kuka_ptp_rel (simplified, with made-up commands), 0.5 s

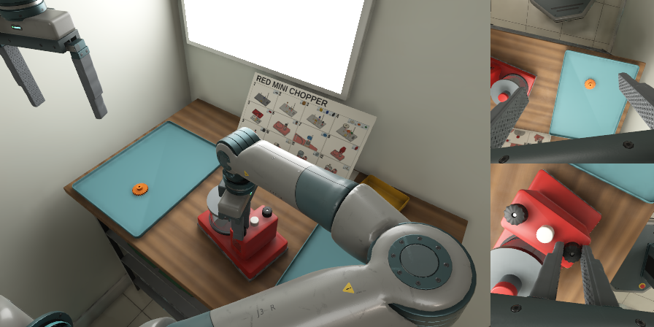R joints 133 60 -126 127 -73 80 154, 458 -330 148, 0 0 -100, -100 9 0, 25. L joints 135 14 -84 88 -45 105 -97, 435 0 460, 0 0 -100, 0 100 0, 128. Torso joints 653. Camera 48 -456 803, 68 19 -71, 27 -96 0

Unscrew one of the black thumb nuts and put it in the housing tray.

R: PTP_REL {A1 -3.12, A2 1.14, A3 4.10, A4 -0.13, A5 -0.73, A6 2.13, A7 -34.81}
R: GRIP(14.9)
